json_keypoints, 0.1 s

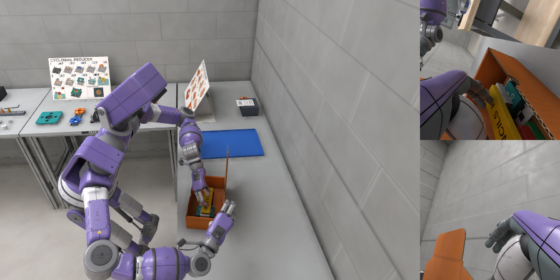R 519 -208 241, 12 91 -39, 52 28 80, 52, tips 15 14 124, 23 80 125, 6 80 125, -10 40 66. L 435 -12 71, 50 -6 -86, 3 100 -6, 73, tips 15 -3 125, 23 -90 126, 6 -91 126, -10 -40 66. Base. Camera 535 -869 1093, -8 78 -62, 99 10 0
{"right": {"points": [504.7, -317.1, 288.2, 499.9, -217.7, 212.1, 537.4, -197.6, 269.8], "thumb": [15.0, 13.6, 124.2], "index": [23.5, 80.5, 125.1], "middle": [6.3, 80.3, 125.2], "ring": [-9.8, 40.2, 66.2]}, "left": {"points": [374.4, -4.3, 174.8, 436.2, 34.3, 68.8, 433.6, -58.2, 74.1], "thumb": [14.6, -2.8, 124.7], "index": [23.2, -90.4, 125.7], "middle": [6.5, -90.6, 125.5], "ring": [-10.1, -40.5, 65.8]}, "base": [0.0, 0.0, 0.000]}

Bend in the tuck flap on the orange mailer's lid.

{"right": {"points": [505.3, -290.4, 288.1, 500.4, -191.0, 212.1, 537.9, -170.9, 269.8], "thumb": [15.1, 13.7, 124.2], "index": [23.5, 80.6, 125.1], "middle": [6.2, 81.1, 125.3], "ring": [-9.8, 40.2, 66.3]}, "left": {"points": [375.0, -5.3, 169.1, 436.0, 34.3, 63.2, 433.6, -57.4, 67.4], "thumb": [17.2, -4.4, 125.1], "index": [25.9, -92.0, 125.7], "middle": [6.5, -89.6, 125.5], "ring": [-10.1, -40.5, 65.9]}}
